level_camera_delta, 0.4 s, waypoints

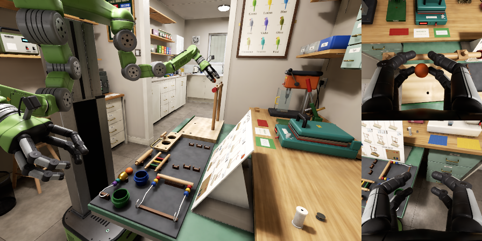R -244 216 320, 81 58 -10, -12 0 -99, 39, tips 18 -28 147, 18 27 146, -18 28 146, -18 -27 146. L 248 94 1195, 64 70 -32, -42 -2 -91, 22, tips 19 19 147, 18 -19 147, -18 -20 146, -18 20 147. Base. Camera 462, 1 33 94, 100 -3 0

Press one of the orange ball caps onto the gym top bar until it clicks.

R500500500500500500499t500500500i500500500m500500500r500500500 L563486561500478493501t500500500i500500499m500510497r500489496 B500500500
